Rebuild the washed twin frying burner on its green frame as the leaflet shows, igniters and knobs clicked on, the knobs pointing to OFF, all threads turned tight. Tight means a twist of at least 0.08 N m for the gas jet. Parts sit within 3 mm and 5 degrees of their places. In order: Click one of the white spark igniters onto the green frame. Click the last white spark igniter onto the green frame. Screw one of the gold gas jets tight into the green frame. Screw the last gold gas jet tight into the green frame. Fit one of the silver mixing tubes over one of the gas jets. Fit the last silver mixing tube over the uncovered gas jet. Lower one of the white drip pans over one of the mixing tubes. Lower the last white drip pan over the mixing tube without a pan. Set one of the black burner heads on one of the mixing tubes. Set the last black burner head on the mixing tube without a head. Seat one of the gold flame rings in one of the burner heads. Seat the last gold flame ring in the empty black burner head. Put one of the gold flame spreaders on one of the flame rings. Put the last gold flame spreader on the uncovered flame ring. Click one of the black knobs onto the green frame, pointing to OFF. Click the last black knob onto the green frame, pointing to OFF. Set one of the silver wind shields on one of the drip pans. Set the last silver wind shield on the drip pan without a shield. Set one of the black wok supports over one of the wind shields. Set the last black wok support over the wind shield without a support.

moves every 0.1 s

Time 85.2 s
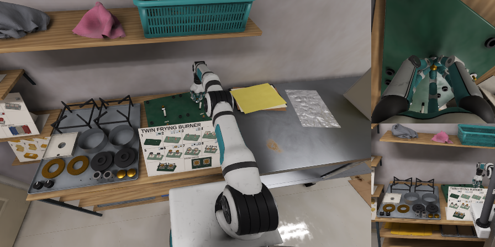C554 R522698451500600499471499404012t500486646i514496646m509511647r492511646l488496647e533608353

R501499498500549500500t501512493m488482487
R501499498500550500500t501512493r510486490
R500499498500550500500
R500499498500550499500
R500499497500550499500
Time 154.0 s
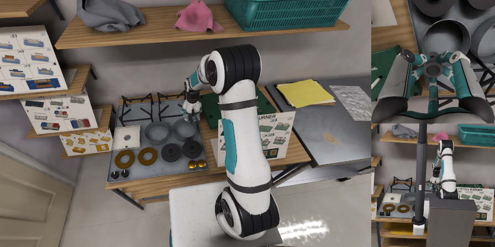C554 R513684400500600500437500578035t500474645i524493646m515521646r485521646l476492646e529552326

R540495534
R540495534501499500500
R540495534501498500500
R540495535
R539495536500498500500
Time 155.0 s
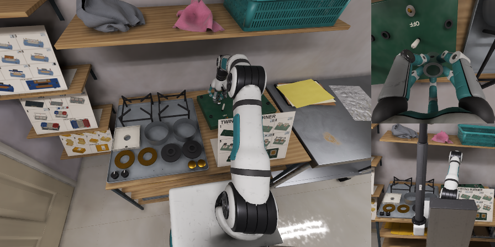C554 R555681440500600500431500573035t500474645i524493646m515521646r485521646l476492646e548576345

R528506529501499500500
R518514518
R508519507i471507482m481476481r520480485l527508483
R503517502
R501512500
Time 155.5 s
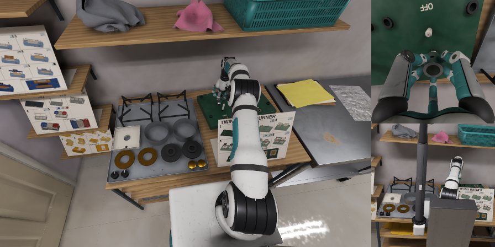C554 R562689448500600500431500572035t500474645i524492646m515520646r485521646l476492646e552593351

R500506499
hold
hold
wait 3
R500498498
hold
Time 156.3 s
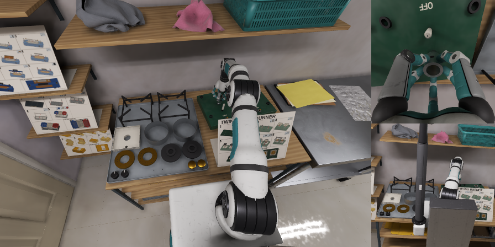C554 R562690447500600500431500572035t500474645i524492646m515520646r485521646l476492646e552594351

hold
Rt501518491m479477481r519480485l527506483
hold
R500499499
R499500498
R499501498
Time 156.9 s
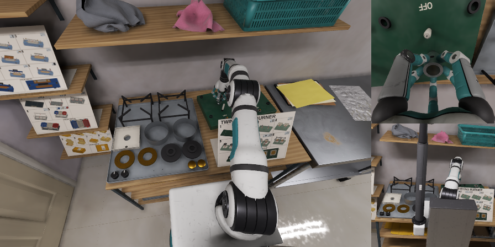C554 R562691447500600500431500572035t500474646i524492646m515521646r485521646l476492646e552594351

R499502498
R500503498
R500504499
R501504499
R500503498
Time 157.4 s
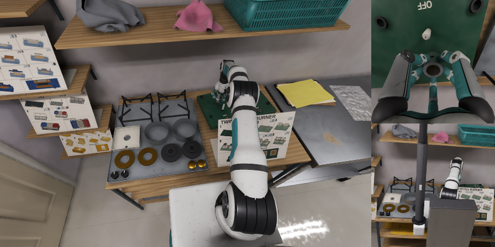C554 R562693447500600500431500572035t500474646i524492646m515521646r485521646l476492646e552595351

R500503498
R500504499
R501504499
R501503499
R500503498
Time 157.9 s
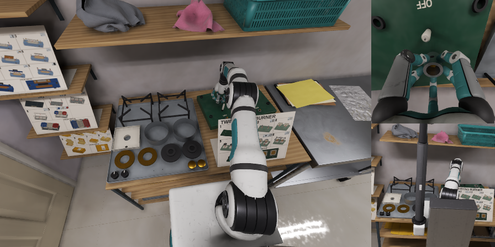C554 R562696447500600500431500572035t500474646i524492646m515521646r485521646l476492646e552597352

R500503498
R500502499
hold
hold
Rt501514494i477507487m484482487r514484490l521505488
R500499498t500505498i492502497m494494497r505494497l508502497
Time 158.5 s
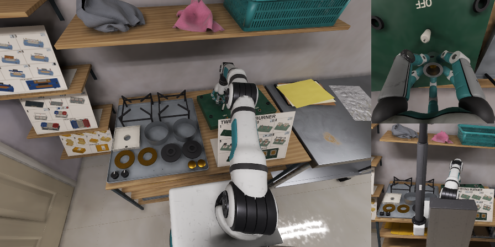C554 R562697447500600500431500572036t500474646i524492646m515521646r485521646l476492646e552598352

Rt500499500i500500501m500500501r500501500l500500501
Ri501500500m501500500l499500500
Rm500500499r500501499
Rt500500499i500500499m500500499r500501500l500500499
Rt500497499i502499499m501502499r499502499l498499499
Rt500496500i504498500m502503500r498503500l497499500
Rt500496500i504498500m503504500l496499500
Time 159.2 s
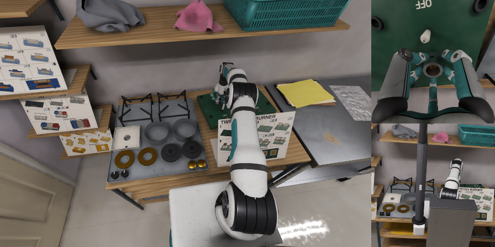C554 R562697447500600500431500572043t500470645i527491646m517523646r483524646l472491646e552598352

R500497499t500499500i504499500l497499500
R499489498t500499500r499502500l498499500
R496480497t500497501i503499500m502503500r498503500l497499500
R491472495500500500500t500494501i506498500m504505500r496505500l494498500
R483471491t500491501i509497500m505507500r494508500l491497500
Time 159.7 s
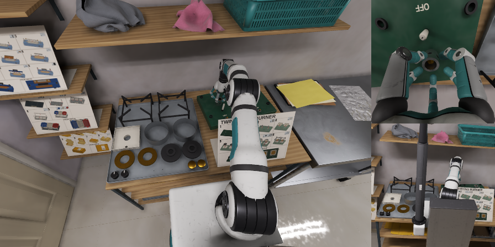C554 R560690446500600500431500572053t500466646i532490646m520528646r480528646l468490646e551591350

R471476486499501500500t500489500i511496500m506509500r493509500l489496500
R461484482t500488500i512496500m507510500r493510500l488496500
R455491480500501500500t500488500i512496500m507510500r493510500l488496500
R453494479500502500500t500488500i512496500m507510500r493510500l488496500
R452496478t500489500i511496500m507510500r493510500l489496500
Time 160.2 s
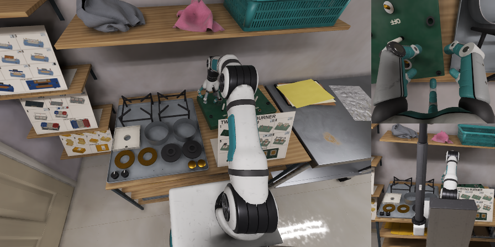C554 R538682437500600500433500574086t500448647i549484646m530541647r470541646l452484646e541575345

R453496478500501500500t500489500i511496500m507510500r493510500l489496500
R453496478t500489500i511496500m507510500r493510500l489496500
R453497478500502501500t500488500i512497500m507510500r493510500l488497500
R454498478m506507500
R454499479l494499500
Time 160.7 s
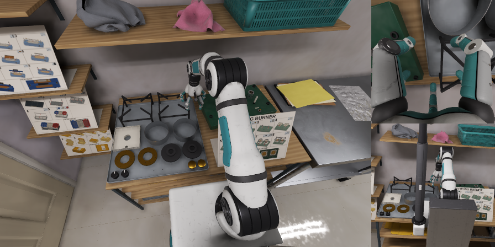C554 R511680426500600501435500576121t500431647i565479647m540555647r460555646l435479647e529566339

R453499479499501500500i502499500
R453499478499502500500r499501500
R454499478
R454499478500501501500
R454499478500502501500
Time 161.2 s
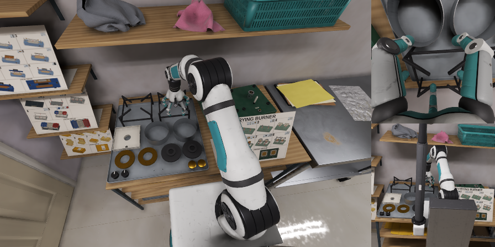C554 R485681414501600500437500577125t500430647i567478647m542557647r459557646l433479647e517564333

R454499479
R453499479500501501500
R453499478
R454499478500501500500
R454499479500502500500
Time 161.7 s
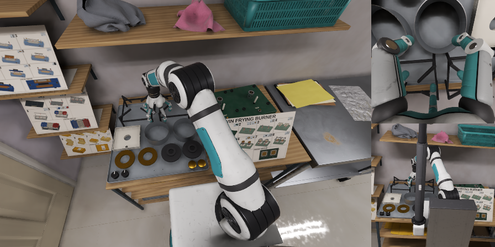C554 R458681403501600500439500579125t500430647i567478647m542557647r459557646l433479647e504566328

R454498479
R453498479500501501500
R454499478500501501500
R454499478500501501500
R454499478500501501500
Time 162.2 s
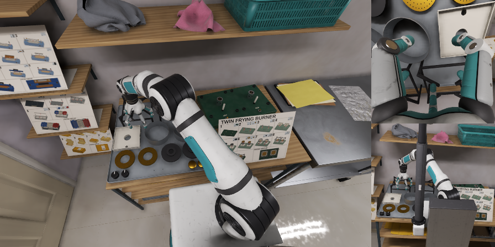C554 R431681392500600500441500581125t500430647i567478647m542557647r459557646l433479647e492571324

R455500479500501500500
R458503481500501500500
R464506483500501501500
R473506487500501501500
R482505491
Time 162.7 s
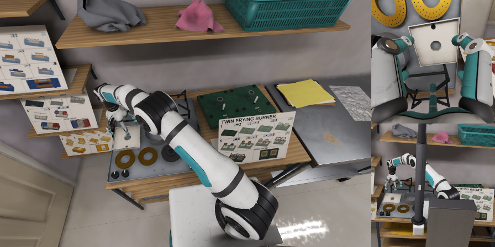C554 R409683382501600500442501582125t500430647i567478647m542557647r459557646l433479647e482583320

R492503495
hold
R502498499
hold
hold
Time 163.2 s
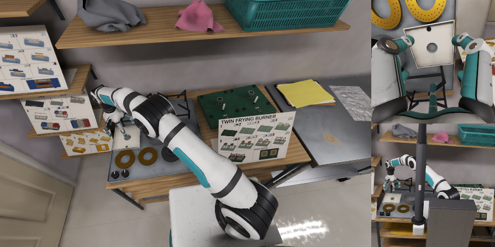C554 R407684381500600500443500582125t500430647i567478647m542557647r459557646l433479647e480585320

hold
R502499499
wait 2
R502501499
R503509499
R503519499500501500500
R502526498
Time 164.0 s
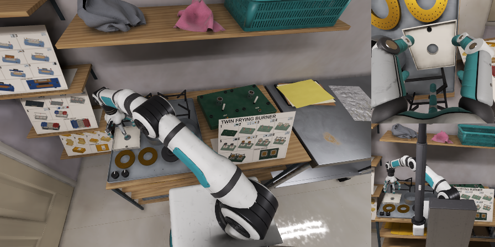C554 R407689381500600500443500582125t500430647i567478647m542557647r459557646l433479647e480587320

R501530498
R501531499
R501530499
R502527499
R502522499
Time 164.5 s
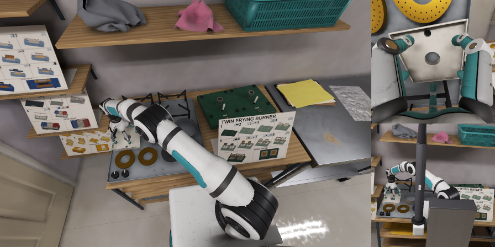C554 R408706381501600499443501582125t500430647i567478647m542557647r459557646l433479647e478598322

R501516499
R501511499t500499500i502500500m501501500r499501500l499499500
R501507499t500495500i505498500m503504500r497504500l496498500
R502505499t500492500i508497500m505507500r495507500l492497500
Rt500492500i507497500m504507500
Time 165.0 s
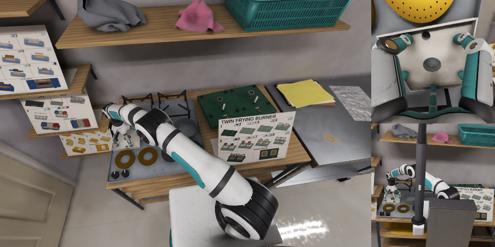C554 R407713381500600500443500582132t500426647i571477647m544559647r456560647l430477647e477602323

R502501499m504506500l495498500
Rr497504500l495498500
Rt500495499i501500500m504506499r497506499l494498499
Rr496506499l493498499
Rt500494499m505507498r496507498l492498498
R502500499t500493499r495508498
R502494498m506508498r495509498l491497498
R502486497t500492498m506509497l490497498
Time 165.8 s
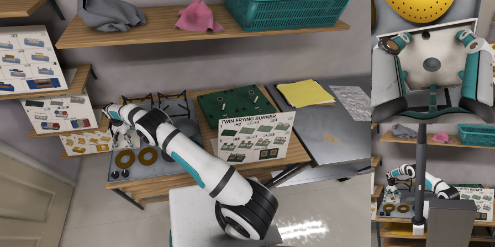C554 R408712381500600500443500582135t500424648i575475647m544562648r455560648l428477648e477602323

R502475493t500491498m507509497r495510497l489497497
R503467489t500490498m508509497r495511497l489496497
R506460488t500489497m509509496r495511497l488496496
R512456489t500488497r494512496
R525459494t500487496m510510496l487495496
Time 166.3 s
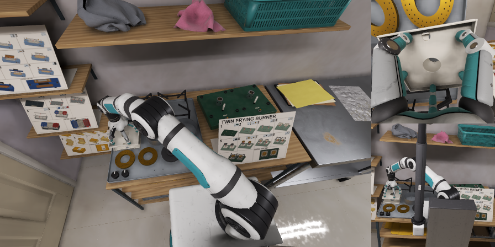C554 R410694376500600500443500582136t500425647i575475647m543562647r455561648l428477648e480583319

R539465500500499500500t500486496m511510496r494513496l486495496
R547471504t500485496r493514496
R549475507500499500500m512511495r493515495l485495495
R551483510500499499500t500484496l484494495
R552490512499499499500t500483496m513512495r492516495l483494495
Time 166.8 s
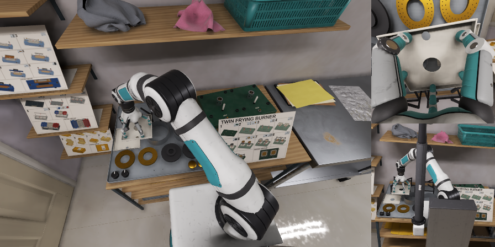C554 R434680379499600501442499581135t500424647i575475647m544562647r455560648l428477647e495562317

R552495515499498499500m514512494r492517494l483494494
R552496518t500483495m514513494r492518494l482494494
R551497520500499500500m515514494r491519494l481494494
R550497521501499500500m515515493r490520493l480493493
R549497523
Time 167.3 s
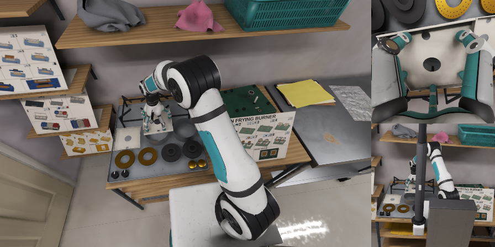C554 R463679390499600500439500579135t500424647i575475647m544562647r455560648l428477647e508555321

R548497525500499499500t500482495m516515493r490521492l479493493
R548497526500498499500m516516493r489522492
R547497527m517516492r489522491l478492492
R546497528500499500500m517517492r489523491l477492492
R546497528500499500500t500481494m518517491r488523490l476492491
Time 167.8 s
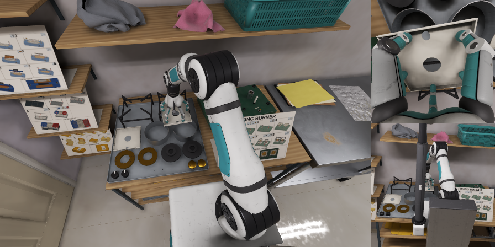C554 R488678405500600500437500578135t500424647i575475647m544562647r455561647l428477647e519556328

R546497528r488524490
R546497529501499500500m519518491r487525490l475491491
R546497529501498500500t500480494m519518491r487525490l474491490
R546498529r486526490l473490490
R546497528500499499500m520519490r486526489l473490489
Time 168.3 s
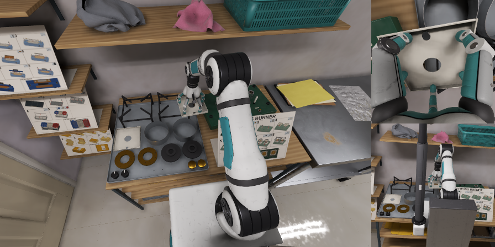C554 R514678421499600500435500576136t500425647i575475647m544563647r455561647l428478647e530562335

R546497528m521519490l472489489
R546497527501499500500t500479494r486527488
R547498526501499500500m522519489l471488488
R548498525500499500500r485528488l470488488
R548498524500499500500t500478493m523520489r485528487l470488487
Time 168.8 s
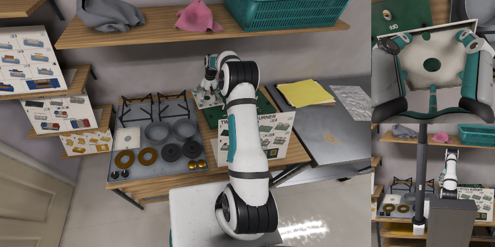C554 R539677437500600499434500575136t500425647i575475647m544563647r455561647l428478647e542573344

R547499522501499500500m523520488r484529487l469487487
R544500519501499499500m524520488r484529486l468487486
R534505513501499499500r484530486l468486486
R523510507m525521487l467486485
R513512503t500477493m526521487r483530485
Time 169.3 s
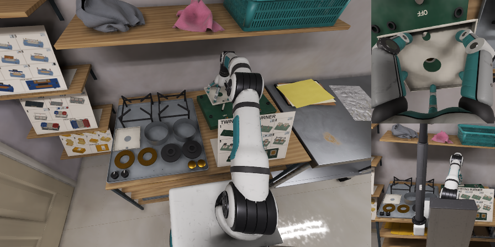C554 R560680446500600500432500574136t500425647i575475647m544563647r455562647l428478648e551586349

R505510501r483531485l466485484
R501505500m527521486r483531484l465485484
Rr482532484l465484483
Rm528522486l464484483
Rm528522485r482533483l464484482
R500498498500499500500l463483482
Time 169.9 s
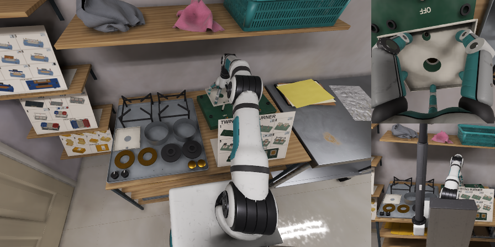C554 R561683447500600500432500574136t500425647i575475647m544563647r455562647l428478648e552589350

R500499497m529523484r481534482l462483481
R500500497
R500502498t500476492m530523483l461482480
R500503498r480535481
R501503498m531523483l461482479
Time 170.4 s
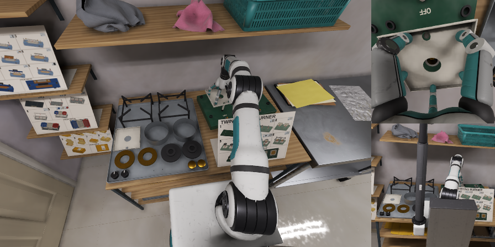C554 R561685446500600500432500573136t500425647i575475647m544563647r455561647l428478648e552589350

R501503499m531524482r480536480l460482479
R500504499m532524482
R500504499l460481478
R500504499m533525481r479537479l459481478
R500504498
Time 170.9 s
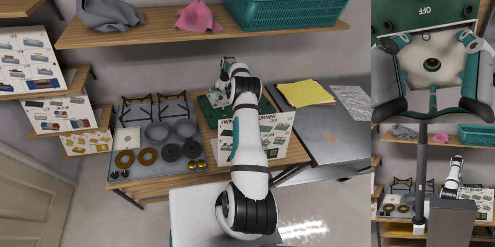C554 R561688446500600500432500573136t500425646i575475647m544563647r455562647l428478648e552590350

R500504498500499501500m534525480r478538478l459481477
R500503499l459480477
R501503499500500500500t500477493m534526479
R501504498m535526479r478538477
R500504498
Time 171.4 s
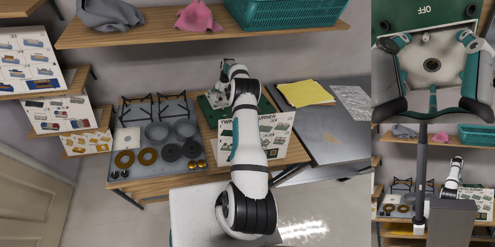C554 R561691446500600500431500573136t500425646i575475647m544563647r455562647l428478647e552592351

R500504499
R500504499m536526478
R500503499
R500503499m536526477l460479477
R500503499m537527477
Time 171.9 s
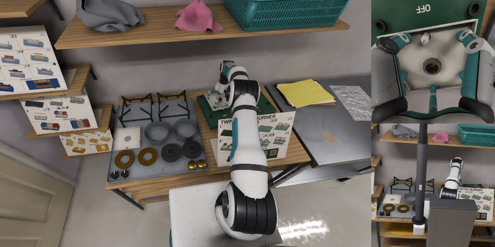C554 R561694446500600500431500573136t500425646i575475647m544563647r455562647l428478647e552594351

R500503499
R501503499m537527477
R501504498
R500504498t500478494r477538478
R500504498l460478478
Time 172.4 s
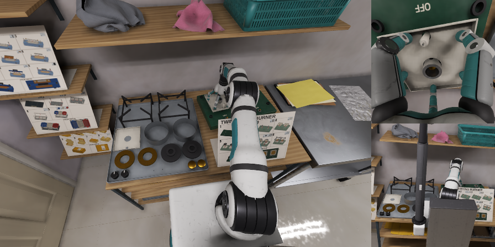C554 R561697446500600500431500573136t500425646i575475647m544563647r456562647l428478647e552596352

R500504499
R500504499
R500503498l460477477
R500503498
R501504499
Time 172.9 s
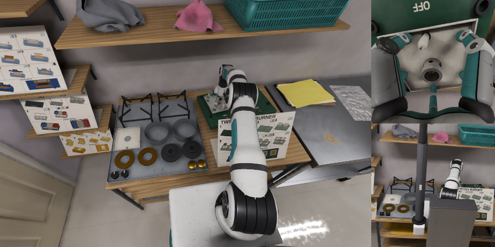C554 R561700446500600500431500573136t500425646i575475647m544563647r456562647l428478647e552598352

R501504499m538526476
R500504499
R500503499
R500503499l460476477
Rr476537478
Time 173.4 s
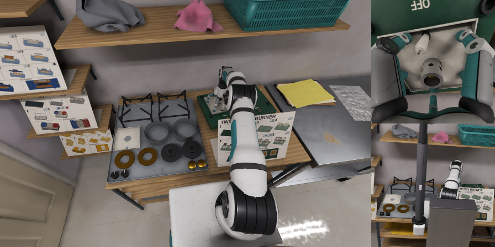C554 R561703446500600500431500573136t500425646i575475647m545562647r456562647l428478647e552600352

Rt500479494
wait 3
Rl460476477
R499500497l460475477
hold
Rr476537478
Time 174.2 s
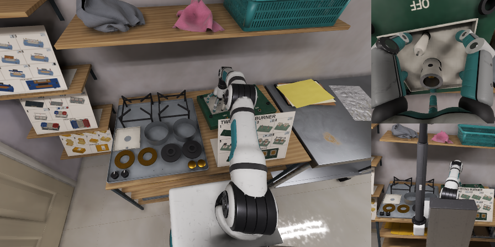C554 R561703446500600500431500572136t500425646i575475647m544562647r456562647l428478647e552600352

Rl461475477
Rm539526476
Rt500491499i499501500m521512492r488518493l481486492
R500499498t500501500i496502500m504500498r499502499l498496498
Rt500503500m500498499r502498500l502499499
Ri496501500m499497500r502497500l503500500
R500498499t500503500i496501500m497496500r502496500l503502500
Rt500503501i493502501m495493501r504494501l508503501
Rt500514501i478507501m485480500r514481500l523508500
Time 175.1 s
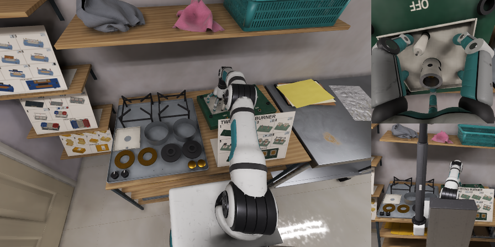C554 R561703446500600500431500573124t500429647i567478647m541556647r459557647l434478647e552600352

Rt500526499i463512497m477469496r523469496l537512496
Rt500497499i503499499m503504499r497503499l495499499
Rt500491499i513496499m509512500r491512500l485495500
Rt500484500i523492500m515520501r485520501l476492501
Ri513496499
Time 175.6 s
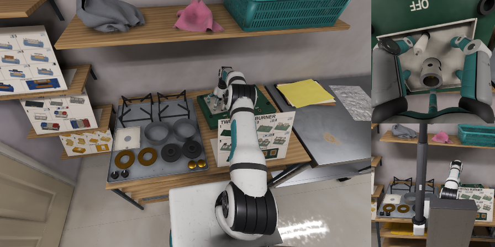C554 R561703446500600500431500573121t500431647i565479647m540555647r460555647l436479647e552600352

Rt500497500i505498500
hold
R501497499m500501500
R500490498i499500500
R500481498
